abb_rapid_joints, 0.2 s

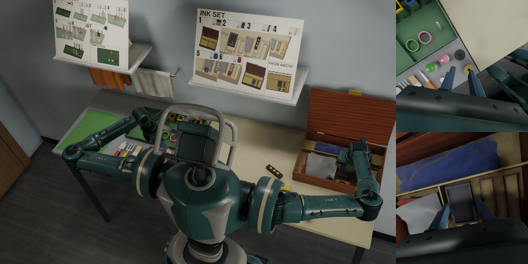R joints 64 65 -81 80 85 -58 15, 524 -422 39, 26 12 -96, 0 -99 -12, 60. L joints 90 98 -90 132 96 -76 -12, 316 347 181, 14 -21 -97, -70 -71 5, 31. Torso joints 428. Base. Camera -568 -419 1512, 56 36 -75, 39 -91 -15
T_ROB_R: MoveAbsJ [64.3,65.0,-80.5,79.7,84.9,-57.8,14.6], vmax, fine, tool0;
T_ROB_R: g_MoveTo 60.2;
T_ROB_L: MoveAbsJ [90.2,98.3,-90.4,131.6,95.7,-76.4,-11.8], vmax, fine, tool0;
T_ROB_L: g_MoveTo 30.6;
Set_torso [428.4];
Set_base [0.0,0.0,0.0];

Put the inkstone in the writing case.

T_ROB_R: MoveAbsJ [64.6,65.5,-80.3,80.4,85.2,-58.3,14.7], vmax, fine, tool0;
T_ROB_R: g_MoveTo 60.8;
T_ROB_L: MoveAbsJ [90.2,98.5,-90.4,131.6,95.8,-76.4,-11.9], vmax, fine, tool0;
Set_base [0.1,0.0,0.0];
